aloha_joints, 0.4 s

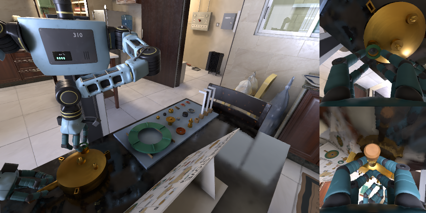R joints 45 42 -65 69 -63 63 -28, 495 -131 818, -5 78 -63, -88 -33 -34, 15, tips 18 -16 130, 19 15 130, -19 5 131, -19 -5 131. L joints 80 15 -100 96 -98 73 62, 398 -30 876, -4 -9 -99, 94 -33 -1, 30, tips 19 24 131, 19 -22 131, -19 -17 129, -19 17 129. Torso joints 725. Base. Camera 892 77 1302, -78 37 -51, 40 92 5
[1.403, 0.266, -1.749, 1.669, -1.706, 1.282, 1.085, 0.26, 0.019, 0.024, 0.131, 0.019, -0.022, 0.131, -0.019, -0.017, 0.129, -0.019, 0.017, 0.129, 0.786, 0.727, -1.141, 1.209, -1.101, 1.092, -0.485, 0.13, 0.018, -0.016, 0.130, 0.019, 0.015, 0.130, -0.019, 0.005, 0.131, -0.019, -0.005, 0.131, 0.725, 0.000, 0.000, 0.000]

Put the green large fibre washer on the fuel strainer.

[1.386, 0.261, -1.760, 1.653, -1.718, 1.267, 1.080, 0.13, 0.019, 0.021, 0.130, 0.019, -0.016, 0.129, -0.019, -0.018, 0.129, -0.019, 0.018, 0.129, 0.787, 0.728, -1.141, 1.209, -1.101, 1.093, -0.484, 0.00, 0.018, -0.004, 0.126, 0.019, -0.007, 0.119, -0.019, -0.017, 0.119, -0.019, 0.017, 0.119, 0.725, 0.000, 0.000, 0.000]
